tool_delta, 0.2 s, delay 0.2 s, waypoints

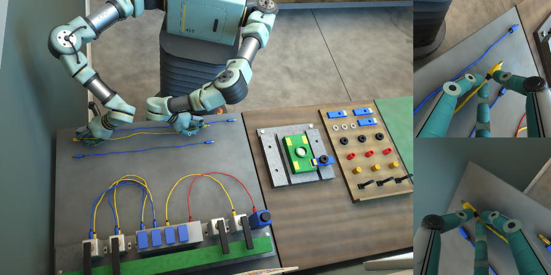R -324 1107 493, -66 74 -11, 73 67 12, 10, tips 0 -24 147, 8 2 148, -7 2 148. L 104 1106 570, 66 74 11, 73 -67 12, 12, tips 0 27 146, 8 -2 148, -7 -2 148. Base. Camera 1134, 12 90 43, 99 -13 0

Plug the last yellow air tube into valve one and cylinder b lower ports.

R500500500498500500490t500505500i494499498m505499498 L500500500502500500488t500496500i495501498m505501498 B500500500
